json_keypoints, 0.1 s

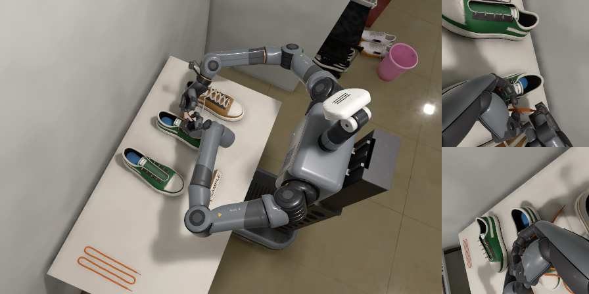R 554 -35 181, -25 96 -14, 53 2 -85, 0, tips 16 40 109, 24 50 110, 6 45 63, -14 43 56. L 540 -43 135, 63 -72 -27, -30 -56 77, 4, tips 18 -32 108, 25 -61 109, 6 -44 75, -13 -40 67. Base. Camera 324 526 1452, 3 -35 -93, -92 -38 11
{"right": {"points": [583.7, -150.3, 197.1, 548.3, -35.5, 189.0, 558.9, -35.1, 172.1], "thumb": [16.4, 39.9, 108.6], "index": [24.2, 50.2, 109.7], "middle": [5.6, 44.9, 63.2], "ring": [-13.6, 42.8, 56.1]}, "left": {"points": [463.7, 44.0, 167.1, 536.1, -49.5, 143.8, 543.4, -36.1, 125.2], "thumb": [17.6, -31.7, 107.9], "index": [25.2, -60.6, 109.0], "middle": [5.6, -43.8, 75.0], "ring": [-13.1, -40.2, 66.8]}, "base": [0.0, 0.0, 0.000]}

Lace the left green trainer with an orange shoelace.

{"right": {"points": [583.6, -150.2, 197.1, 548.2, -35.4, 189.1, 558.8, -35.0, 172.2], "thumb": [18.4, 46.4, 105.2], "index": [24.2, 43.8, 105.8], "middle": [5.6, 44.7, 63.8], "ring": [-13.5, 42.8, 56.0]}, "left": {"points": [466.5, 41.2, 165.3, 538.9, -52.4, 142.2, 546.3, -38.9, 123.3], "thumb": [17.7, -31.8, 107.9], "index": [25.3, -60.5, 109.0], "middle": [5.6, -43.9, 75.1], "ring": [-13.3, -40.4, 66.1]}, "base": [-0.1, 0.0, 0.000]}
